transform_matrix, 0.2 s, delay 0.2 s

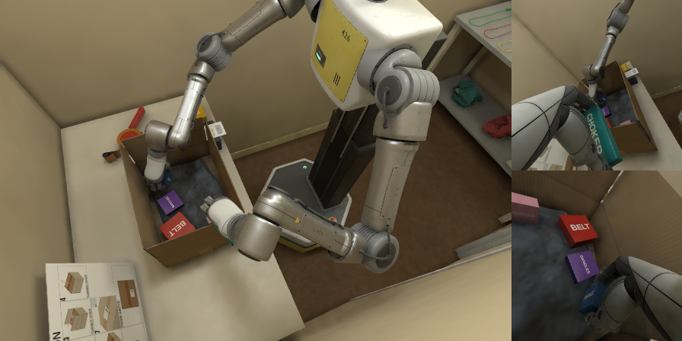R 713 -42 872, -7 -24 -97, 64 73 -22, 42, tips 13 19 134, 25 77 135, 7 78 135, -11 71 131. L 547 301 1134, 4 -8 -100, -38 92 -9, 104, tips 9 12 131, 25 -110 135, 7 -108 136, -11 -108 132. Base. Camera 584 572 1886, -19 -45 -87, -94 35 2
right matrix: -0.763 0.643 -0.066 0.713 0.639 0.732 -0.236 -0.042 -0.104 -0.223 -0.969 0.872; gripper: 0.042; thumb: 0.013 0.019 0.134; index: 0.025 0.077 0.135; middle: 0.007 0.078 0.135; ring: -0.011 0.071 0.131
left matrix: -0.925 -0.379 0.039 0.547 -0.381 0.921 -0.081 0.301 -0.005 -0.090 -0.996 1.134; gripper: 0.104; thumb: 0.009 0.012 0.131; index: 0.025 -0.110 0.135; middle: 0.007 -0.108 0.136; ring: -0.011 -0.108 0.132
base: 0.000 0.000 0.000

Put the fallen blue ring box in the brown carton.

right matrix: -0.762 0.645 -0.060 0.714 0.639 0.733 -0.233 -0.041 -0.106 -0.216 -0.971 0.851; gripper: 0.028; thumb: 0.015 0.037 0.131; index: 0.024 0.067 0.133; middle: 0.007 0.069 0.132
left matrix: -0.925 -0.379 0.038 0.547 -0.381 0.921 -0.081 0.301 -0.004 -0.090 -0.996 1.134; gripper: 0.090; thumb: 0.005 0.002 0.132; index: 0.025 -0.101 0.137; middle: 0.006 -0.098 0.136; ring: -0.011 -0.104 0.133
